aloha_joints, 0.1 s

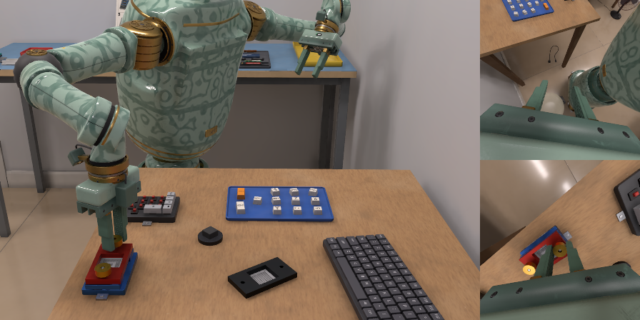R joints 93 90 -80 78 -122 102 128, 434 -645 48, 0 -1 -100, -15 99 -1, 25. L joints 76 62 -41 134 -96 94 -56, 398 147 177, -7 -65 -76, -99 10 0, 47. Torso joints 159. Base. Camera 1040 -1162 531, -51 76 -40, 83 55 0
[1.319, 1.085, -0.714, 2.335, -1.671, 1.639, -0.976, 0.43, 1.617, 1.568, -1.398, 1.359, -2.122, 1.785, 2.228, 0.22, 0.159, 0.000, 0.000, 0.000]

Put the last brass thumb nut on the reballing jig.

[1.320, 1.084, -0.715, 2.333, -1.672, 1.640, -0.976, 0.43, 1.614, 1.564, -1.399, 1.358, -2.121, 1.779, 2.238, 0.13, 0.159, 0.000, 0.000, 0.000]
